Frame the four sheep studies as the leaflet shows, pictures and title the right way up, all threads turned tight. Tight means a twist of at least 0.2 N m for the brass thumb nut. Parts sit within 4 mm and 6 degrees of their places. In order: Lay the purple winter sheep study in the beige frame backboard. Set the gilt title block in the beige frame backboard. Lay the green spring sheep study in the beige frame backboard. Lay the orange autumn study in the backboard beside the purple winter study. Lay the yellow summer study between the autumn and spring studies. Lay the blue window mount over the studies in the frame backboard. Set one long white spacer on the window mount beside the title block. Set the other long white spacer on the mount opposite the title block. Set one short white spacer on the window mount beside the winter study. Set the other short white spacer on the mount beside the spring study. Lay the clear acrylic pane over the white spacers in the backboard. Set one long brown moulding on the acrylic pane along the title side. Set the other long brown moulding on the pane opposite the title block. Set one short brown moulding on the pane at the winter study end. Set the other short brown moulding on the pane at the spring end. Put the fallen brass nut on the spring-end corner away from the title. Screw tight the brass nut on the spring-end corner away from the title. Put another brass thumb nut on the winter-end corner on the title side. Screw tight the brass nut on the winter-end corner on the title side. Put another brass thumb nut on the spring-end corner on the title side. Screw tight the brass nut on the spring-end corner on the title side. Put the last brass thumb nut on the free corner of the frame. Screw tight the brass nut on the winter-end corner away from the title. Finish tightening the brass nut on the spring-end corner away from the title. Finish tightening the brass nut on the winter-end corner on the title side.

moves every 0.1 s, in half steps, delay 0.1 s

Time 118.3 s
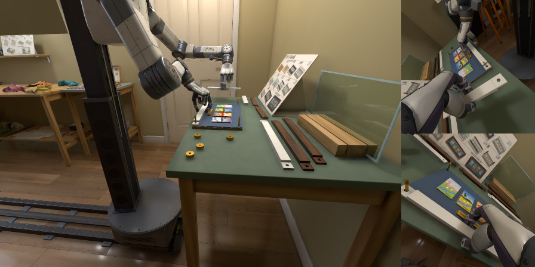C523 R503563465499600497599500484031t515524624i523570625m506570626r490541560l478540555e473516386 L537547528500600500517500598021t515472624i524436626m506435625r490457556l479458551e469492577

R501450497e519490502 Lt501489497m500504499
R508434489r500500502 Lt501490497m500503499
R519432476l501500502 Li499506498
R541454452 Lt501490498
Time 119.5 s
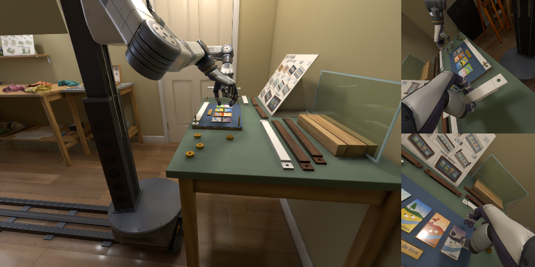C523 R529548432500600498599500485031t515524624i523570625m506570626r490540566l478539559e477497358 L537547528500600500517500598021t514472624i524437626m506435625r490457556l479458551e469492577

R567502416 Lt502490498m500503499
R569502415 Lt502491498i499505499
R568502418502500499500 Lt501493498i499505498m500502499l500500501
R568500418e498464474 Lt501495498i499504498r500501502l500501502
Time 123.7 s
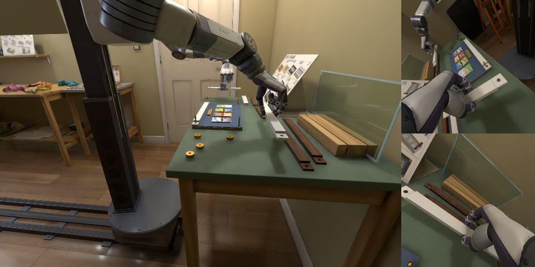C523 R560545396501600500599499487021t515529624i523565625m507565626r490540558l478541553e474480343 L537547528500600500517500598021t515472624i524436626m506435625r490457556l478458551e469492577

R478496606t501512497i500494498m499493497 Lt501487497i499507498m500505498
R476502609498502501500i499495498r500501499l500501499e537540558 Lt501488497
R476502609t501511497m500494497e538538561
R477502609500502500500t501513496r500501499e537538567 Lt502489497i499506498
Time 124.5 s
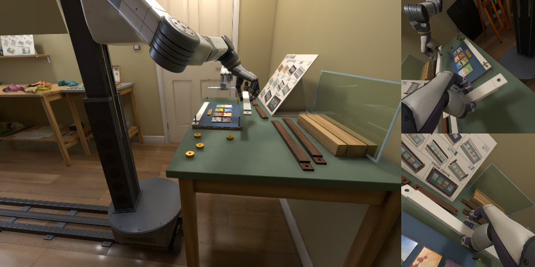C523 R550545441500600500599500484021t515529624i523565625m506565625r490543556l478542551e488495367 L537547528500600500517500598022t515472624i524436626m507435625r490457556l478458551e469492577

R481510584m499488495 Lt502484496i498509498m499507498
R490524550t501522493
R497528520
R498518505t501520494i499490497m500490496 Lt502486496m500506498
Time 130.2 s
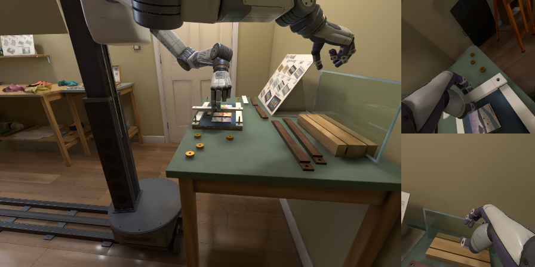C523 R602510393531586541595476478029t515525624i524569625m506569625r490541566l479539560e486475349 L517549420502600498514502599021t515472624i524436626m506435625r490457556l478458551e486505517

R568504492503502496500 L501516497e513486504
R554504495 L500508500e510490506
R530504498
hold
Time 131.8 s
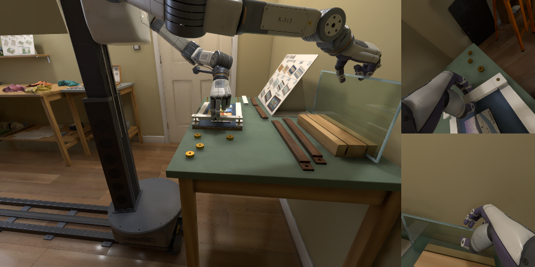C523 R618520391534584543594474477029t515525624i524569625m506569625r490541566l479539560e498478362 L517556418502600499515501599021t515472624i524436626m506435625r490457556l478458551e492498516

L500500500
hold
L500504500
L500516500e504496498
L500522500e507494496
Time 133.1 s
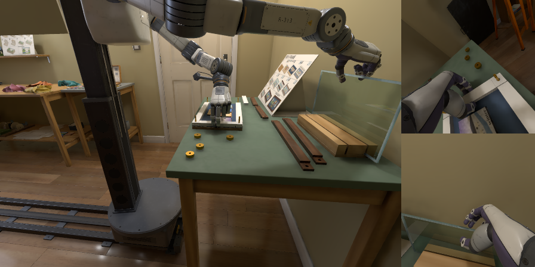C523 R618519391534584543594474477029t515525624i524569625m506569625r490541566l479539560e498478362 L517563418502600499515501599021t515472624i524436626m506435625r490457556l478458551e492498515

hold
Rt500504500i500496500m500496500 Lt500493498i499504499m500503499
Lt500499500i500499500m500499500
Rt500504500m500496500 Lt500502500i500497500m500498500
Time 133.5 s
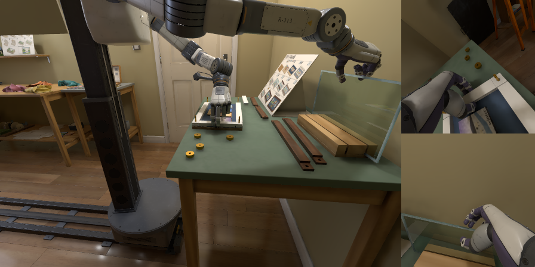C523 R618520391534584543594474477028t515525624i524569625m506568625r490541566l479539560e498478362 L517563418502600499515501599022t515472624i524436626m506435625r490457556l478458551e492498515

Rt500504500i500496500m500496500 Lt500504500i500496500m500496500
Rm500496500 Lt500504500i500496500m500496500
Rt500503500i500496500m500496500
Rt500503500i500496500m500496500 Lt500503500m500498500
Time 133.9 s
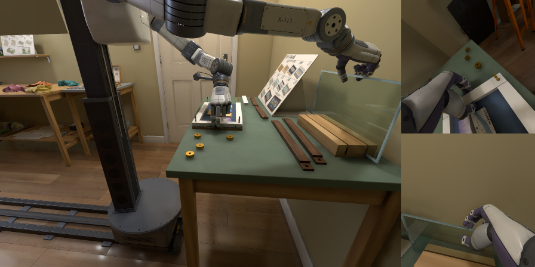C523 R618520391534584543594474477018t515530624i524563625m506563625r490541566l479539560e498478362 L517563418502600499515501599029t515475624i524432626m506431625r490457556l478458551e492498515

Rt500504500i500496500m500496500
Rt500504500i500496500m500496500
Rt500504500i500496500m500495500
Rt500504500i500496500m500495500 Lt501501500
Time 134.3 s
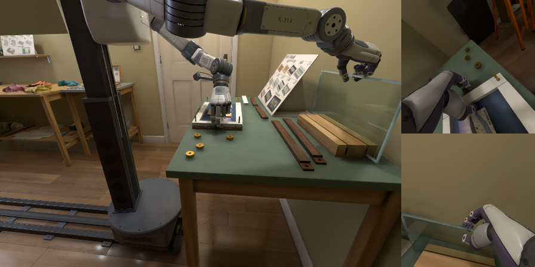C523 R618520391534584543594474477009t515534624i524559625m506558625r490541566l479539560e498478362 L517563418502600499515501599033t515478624i524431626m506430625r490457556l478458551e492498515

Rt500504500i500496500m500495500
Rt500504500i500496500m500496500
Rt500499500i500495500m500500499 Lt500499500
Rt501508497i499497499m499496498l500500499
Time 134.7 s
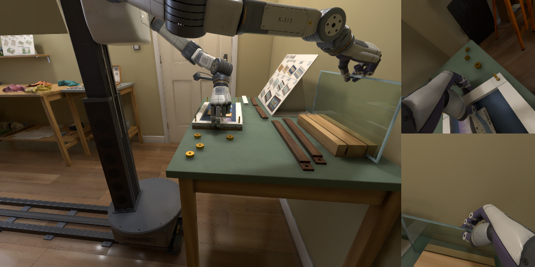C523 R618519391534584543594474477001t515538625i524554625m507554626r490541566l479539560e498478362 L517563418502600499515501599033t515478624i524431626m506430625r490457556l478458551e492498515

Rt503525489i497490495m499488493r500500498l500501498 Li500498500r500501502l500501501
Rt506540478i495484491m498481489r500500497l501500497
Rt506541475i495481489m498480487l501501497 Lt500499500
Ri494481490m497479487r500500497 Lr500500502l501500501
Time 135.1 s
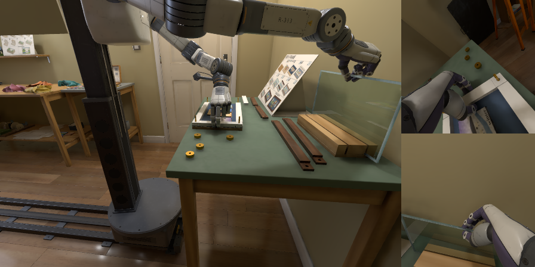C523 R618520391534584543594474477000t516540624i525552625m507553625r490541564l479539558e498478362 L517563418501600499515501599033t515477624i524429626m506430625r490458557l478459551e492498515

Rt505540475r500500497l501500498 Lt499499500l501500502
Rl500500498 L500486500
Rt507539476i495480489r500500497l500500498 L500462500
R500500500 L503442505500498500500r500501503l500501502
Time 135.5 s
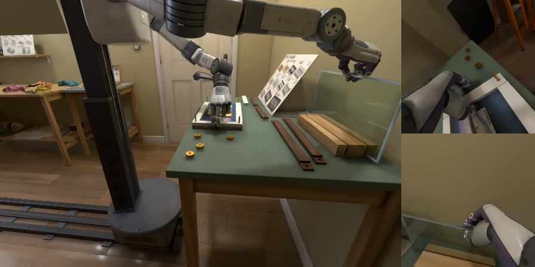C523 R618520391534584543594474477000t515541623i523553625m506553625r490540561l479539555e498478362 L517562418501600499515501599033t515477624i524429626m506430625r490458559l478460553e493498516

Rr500501497l500501498 L507430514500494500500i500501500r500502503l500501504
L517442536501486502500r500502504
L530466566501474502500r500501503l501500504
Rr500501498l500501498 L539488588500466500500l501500502
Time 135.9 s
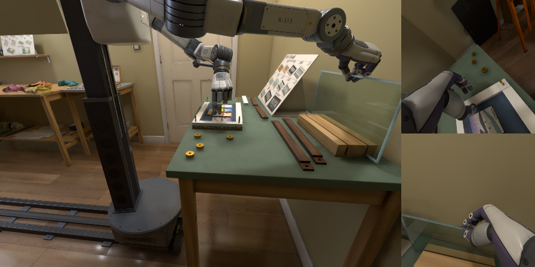C523 R618520391534584543594474477000t515541623i525552625m506553625r490541558l479540553e498478362 L519549421501600499510501600032t515476624i524429626m506430625r490460562l478461557e496494522

L542498595500464500500r500500502
L545502596500462500500l500500501e484496583
Rr499501499 L543502592500462500500
L544502594500462500500
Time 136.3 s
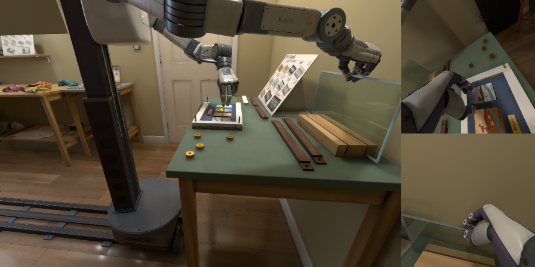C523 R618520391534584543594474477000t515541623i525552625m506553625r490542556l478541551e498478362 L528548440502600499483501599032t515476624i524430626m506430625r490460565l479461559e494494540

L542502595501462502500r500500501
L544502594501462502500
L544502594500462500500
L544502594500464500500
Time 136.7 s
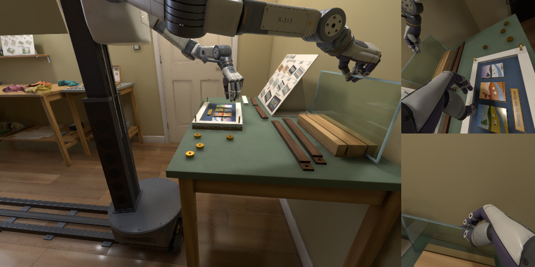C523 R618520391534584543594474477000t515541623i525552625m506553625r490542556l478541551e498478362 L538548461501600500456501590032t515476624i524430626m506430625r490460566l478461560e488493555

L544500594500464500500
L543500592500462500500
L542502595500462500500
L542502595500462500500
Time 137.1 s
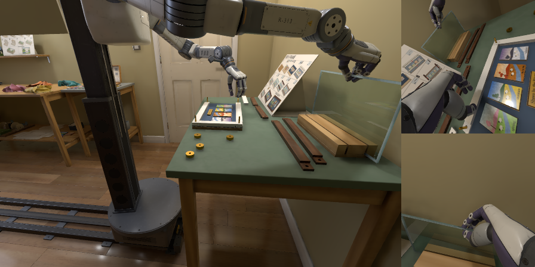C523 R618520391534584543594474477000t515541623i525552625m506553625r490542556l478541551e498478362 L547548481501600499433501574032t515476624i524430626m506430625r490460566l478461560e482492565

L545502596501462502500e483488532
L544500594503462501500e487486527
L545500596502462499500
L543502592500462500500
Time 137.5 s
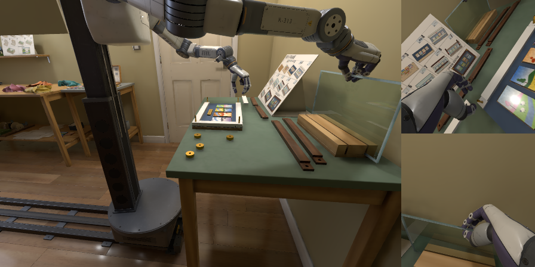C523 R618520391534584543594474477000t515541623i525552625m506553625r490542556l478541551e498478362 L557548502500600500415500552032t515476624i524430626m506430625r490460566l478461560e477490572

L544502594500462500500
L542506591500464500500
L537516584502468499500
L529528564502476499500
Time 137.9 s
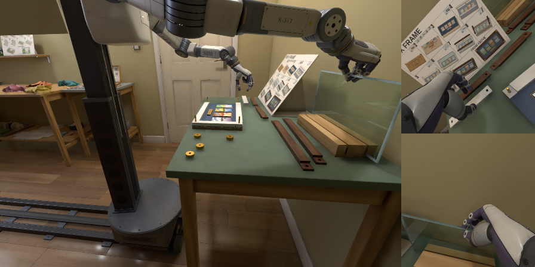C523 R618520391534584543594474477000t515541623i525552625m506553625r490542556l478541551e498478362 L566549521500600499404500527032t515476624i524430626m506430625r490460566l478461560e475489575

L515540533500486500500
L506536512
L502518504
Rt506538477i494479489m498478486r500501500
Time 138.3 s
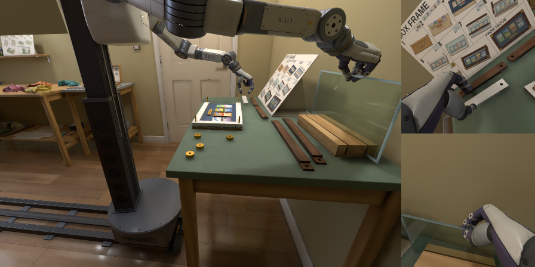C523 R618520391534584543594474477000t515541623i525552625m506553625r490542556l478541551e498478362 L570556531499600500401500515032t515476624i524430626m506430625r490460566l478461560e475491573

L499500498
hold
L499510498
L499528498
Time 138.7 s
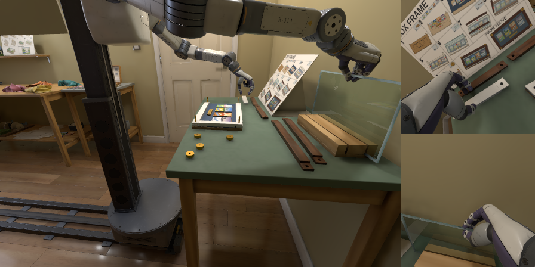C523 R618520391534584543594474477000t515541623i523552625m506553625r490543556l478541551e498478362 L570557531500600500401500515032t515476624i524430626m506430625r490460566l478461560e475492573

L499536498
L500534500502500499500
L500526500
L497518499e503500496
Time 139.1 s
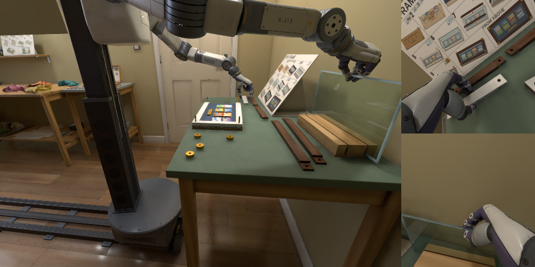C523 R618520391534584543594474477000t515541623i523552625m506553625r490543556l478542551e498478362 L570564530500600500401500515032t515476624i524430626m506430625r490460566l478461560e475494571

L496514500
L492510502
L494508501
hold
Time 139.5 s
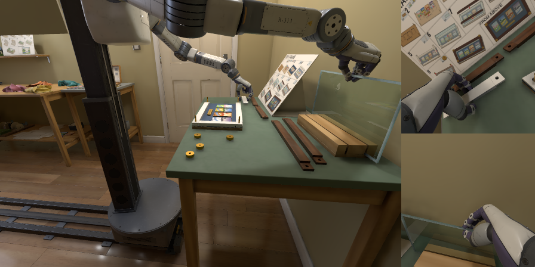C523 R618520391534584543594474477000t515541623i523552625m506553625r490543556l478541551e498478362 L569566530500600500401500515032t515476624i524430626m506429626r490460566l478461560e475494570

hold
L499500498
hold
Lt500496501i500507500m500505500
hold
Lt500495500m500505500
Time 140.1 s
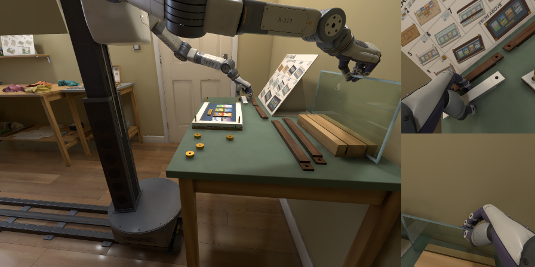C523 R618520391534584543594474477000t515541623i523552625m506553625r490543556l478541551e498478362 L569567530500600500401500515031t515476624i524431626m506430626r490460566l478461560e474495570

Lt501496499i499504499m500502499
L500486500t501489497i499506498m500504498r500499498l501500498
L500460500t502483495i498509497m500507497r500500497
L497436499500504500500t502483495i499509497l501500497
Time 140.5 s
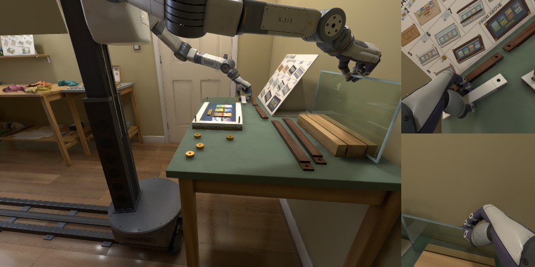C523 R618520391534584543594474477000t515541623i523552625m506553625r490543556l478541551e498478362 L569566530500600500401500515023t515473625i524436626m506435625r490460566l479461559e474494571

L494424497500508500500t502482495i498510497m500508497r500500497
L485430488500520500500r500500497l501500498
L470450477501538502500r500500497l500500498
L458472467499552503500t502483495i499510497r500500497l500500498
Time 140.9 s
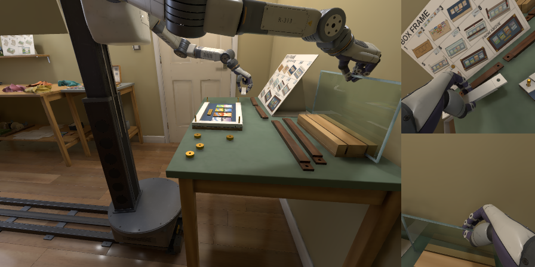C523 R618520391534584543594474477000t515541623i523552625m506553625r490543556l478541551e498478362 L567551529501600501402501522021t515472624i524436626m506435625r490460562l479461556e473489576

L455490465498556501500
L455500465498558501500t501485496i499509498m500506498r500499497l500499498
L457502466498558501500l500499498
L455502465500560500500t501486496r500499498l500499498
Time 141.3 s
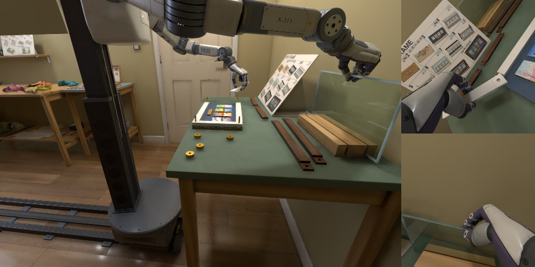C523 R618520391534584543594474477000t515541623i523552625m506553625r490543556l478541551e498478362 L558548522500600501418500558021t515472624i524436626m506435625r490460559l479460554e472484581

L455504465500558500500i499508497m499506498l500499498
L455504465498558501500t501488497i499507498m499505499r500499499
L457502464498558501500t501489497i499506498l500499499
L457502464499558503500r500499499
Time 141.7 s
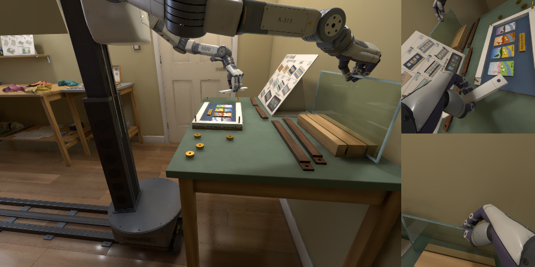C523 R618520391534584543594474477000t515541623i523552625m506553625r490543556l478542551e498478362 L548548515501600500450500587021t514472624i524436626m506435625r490459557l478459551e472484581

L457502464501558502500r499499499
L455502465500556500500t502489497m500504498e519500485
L455502465498556501500
L463508472499546503500
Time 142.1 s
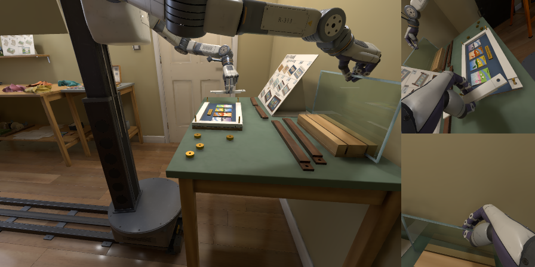C523 R618520391534584543594474477000t515541623i523552625m506553625r490543556l478542551e498478362 L539549507501600500491500600022t514472624i524436626m506435625r490458556l478458551e475484578

L476520481501532502500t501487497i499507498m500505498r500499500
L486524489500518500500t501485496i499508498m500506498
L494516497
L499504498500502500500
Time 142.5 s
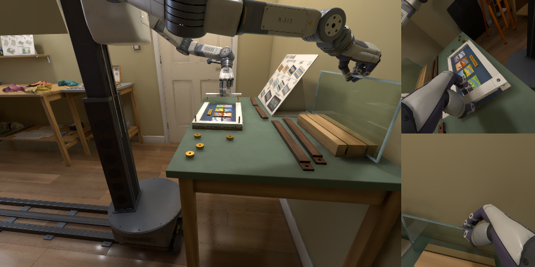C523 R618520391534584543594474477000t515541623i523552625m506553625r490543556l478541551e498478362 L533552503500600500517500599022t515472624i524436626m506435625r490457556l478458551e478486575

L500500500
Rt506537478m498477485
Lt502487497
hold
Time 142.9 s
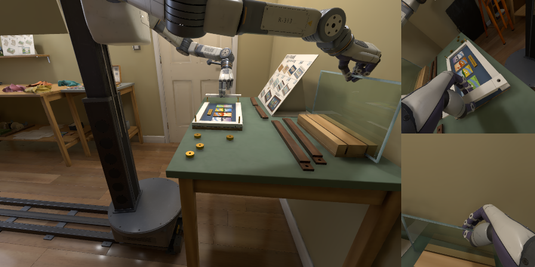C523 R618520391534584543594474477000t515541623i523552625m506552625r490543556l478541551e498478362 L533553503500600500518500598021t514472624i524436626m506435625r490457556l478458551e478487574

L500500500501496502500
L497502499501492502500
L496504497499492503500t501488497i499507498m500504498
L497508499
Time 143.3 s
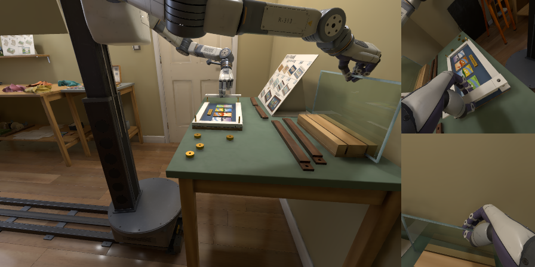C523 R618520391534584543594474477000t515541623i523552625m506552625r490543556l478542551e498478362 L532553503499600500514500599022t515472624i524436626m506435625r490457556l478458551e478487575

L500512500500498500500t501489497i499506498
L500516500
L500516500t502488497i499507498
Lt502486496i499508498m500506498
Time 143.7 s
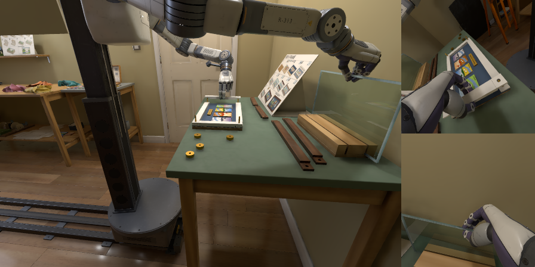C523 R618520391534584543594474477000t515541623i523552625m506552625r490543556l478542551e498478362 L532556502499600500513500599022t514472624i524436626m506435625r490457556l478458551e477488574

Lt502484496
L502500499
Li498509497
L500500500t502486496
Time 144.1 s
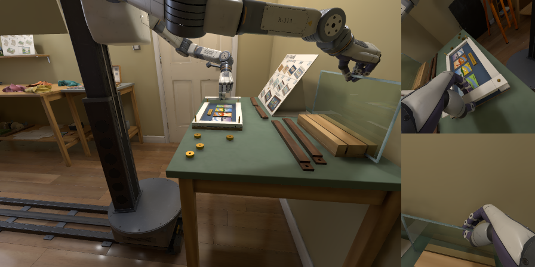C523 R618520391534584543594474477000t515541623i523552625m506552625r490543556l478541551e498478362 L532557502499600500513500599021t515472624i524436626m506435625r490457556l478458551e477488574

hold
L500506500t502488497i499507498
L503516501m499505498
L503522501501500502500t502487496
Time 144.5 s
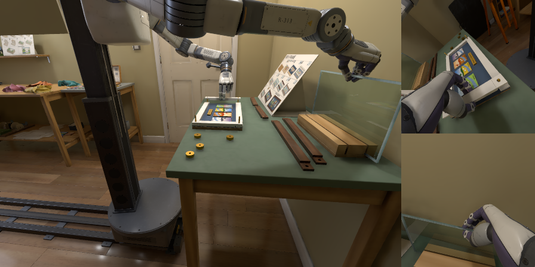C523 R618520391534584543594474477000t515541623i523552625m506552625r490543556l478541551e498478362 L532557503499600500513500599021t515472624i524436626m506435625r490457556l478458551e477489574

L501522502
L501520502
L500518500t501485496i499509497m500507498
L500512500t502483495i498511497m500508497
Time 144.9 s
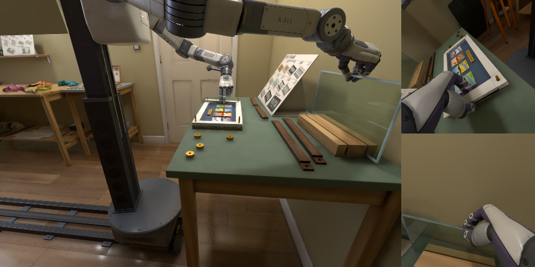C523 R618520391534584543594474477000t515541623i523552625m506552625r490543556l478542551e498478362 L532562503498600500513500599021t515471624i524436626m506435625r490457556l478458551e477490572

Lt502482495
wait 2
Lt501491498i499505499m500504499
Rt505537479 L502498499t500500499i501500500m500501500
Lt500502500i500498500m500498500
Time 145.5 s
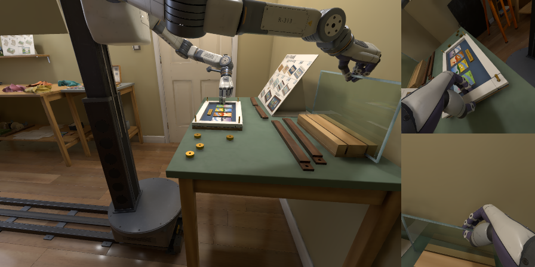C523 R618520391534584543594474477000t515541623i523552625m506552625r490543556l478542551e498478362 L532563503498600500513500599021t515472624i524436626m506435625r490457556l478458551e477491571

Lt500503500i500496500m500496500
L501500502
L500500504t500502500i500498500m500498500
L501500506t500501500i500498499r500501504l500500502
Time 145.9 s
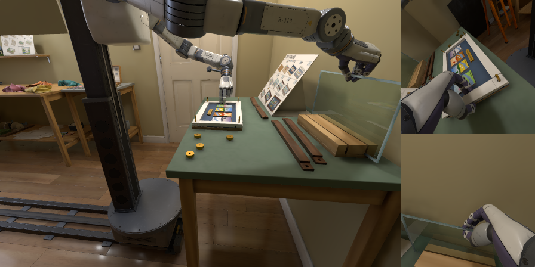C523 R618520391534584543594474477000t514541623i523552625m506552625r490543556l478541551e498478362 L533563503498600500513500599028t515474624i524432626m506431625r490457556l478458551e477491571

L501500506l501502505
L501500506r500501503
L501500506m500501500r500500502
Li500501500m500502500r500500502l500500502
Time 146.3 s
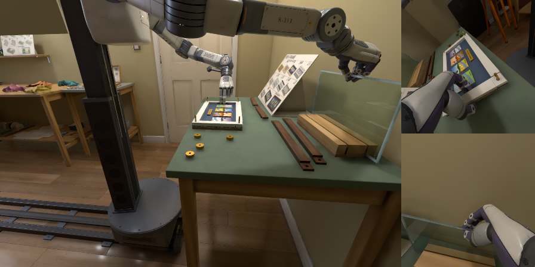C523 R618520391534584543594474477000t514541623i523552625m506552625r490543556l478542551e498478362 L533563504498600500513500599031t515475624i524430625m506429625r490458560l478460555e477491572

Ll500500501
L499500498m500504499r500501501
L499500494i499502500r500501501
L498502492i499502500m500504499
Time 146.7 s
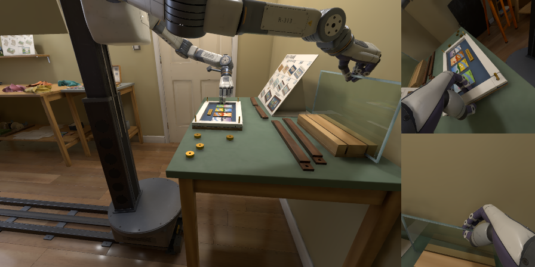C523 R618520391534584543594474477000t514541623i523552625m506552625r490543556l478541551e498478362 L533562504498600500513500599031t515476624i524430625m506430625r490459562l478460557e477491572

L499500494m500503499
L500500496i501500500
Li501499500m500500501
Lm500499500
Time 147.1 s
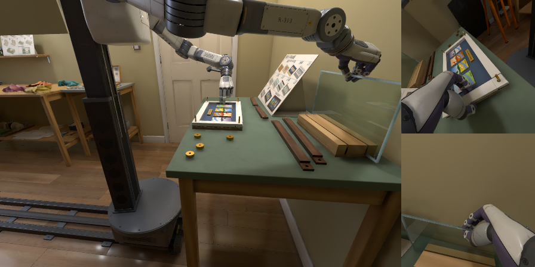C523 R618520391534584543594474477000t514541623i523552625m506552625r490543556l478541551e498478362 L533563503498600500513500599029t515476624i524431625m506433625r490459563l478460557e477491571

Lm500498500r500500501
Lr500500502l500500501
Ll500500502
R502496499 Lt500503500i500498500m500497500r500500502
R502480499
R500460500 Lr500500501
R495444503 L498498501l501501501
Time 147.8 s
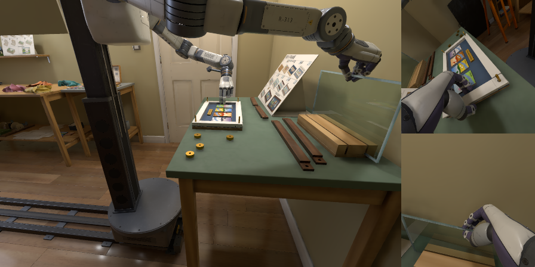C523 R618519391533584543594475477000t514540623i523552625m506552625r490543556l478541551e498477362 L533563503498600500513500599034t514477624i524429625m506429625r490459565l478460558e477491571

R481442503499500503500 L498494501
R451450505500496509500e476474454 L498474501
R421464509501492515500e458476441 L499452503502500499500
R403472512503488519500e450478438 L497442520513508491500
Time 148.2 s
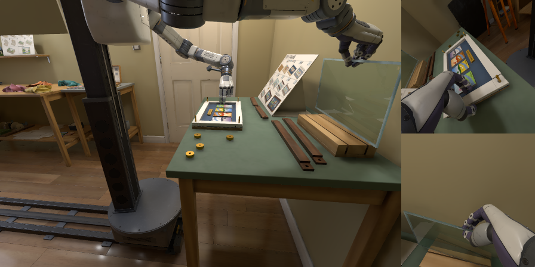C523 R613508392531585543595477478000t514540624i523552625m506551625r490543556l478541551e495473356 L533561503498600500513500599035t514478624i524428625m506428625r490459566l479461559e477490572

R399474514504488521500e451476444 L493448539528518484500
R400474520503488519500t505539477i496481489m498480486 L494480562541526474500
R405472529503490519500 L495514573550530470500e499466525
R413468545502492517500 L499526577552532466500
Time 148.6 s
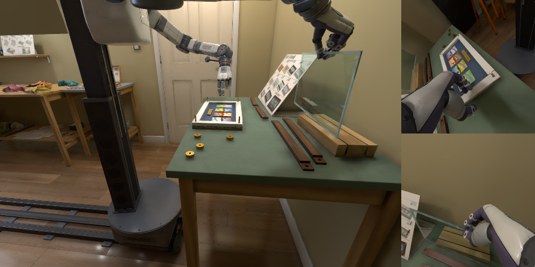C523 R592502395516587546598490485000t514540624i523552624m506550624r490543556l478541551e484468343 L532551511511598518523480595035t514478624i524428625m506428625r490459566l479461559e477482578

R422464558502494512500 L507520575554534465500
R435464570502496508500 L511514569554532465500
R445462580 L517506563553532464500
R452462590501500502500 L520496557552534462500
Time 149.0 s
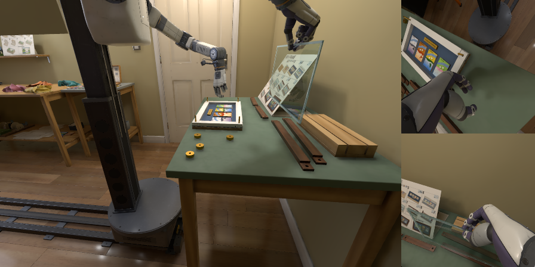C523 R575496406507588547599499488000t514539624i523551624m506551624r490543556l478541551e479465339 L535555528542578547532439572035t514478624i524428625m506428625r490459566l479461559e477478582

R456462590e532498522 L526488550552532462500
R457462592501502502500e536500526 L527482540551532460500
R457462592e543502534 L529476526551534460500
R458464589500502500500e549500542 L526472511550534458500
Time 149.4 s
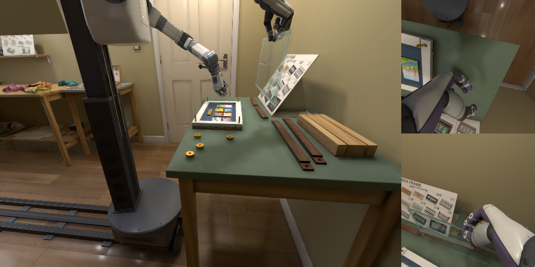C523 R565488425507588547599500487000t514539624i523551624m506551624r490543556l478541551e485465343 L541551539573541556523409536035t514478624i524428625m506428625r490459566l479461559e476478582

R458464589 L524468499548534457500
R458462589500502500500i496482491 L519466484545534456500
R458462589 L511466469544536455500
R457462592 L502468456543536453500
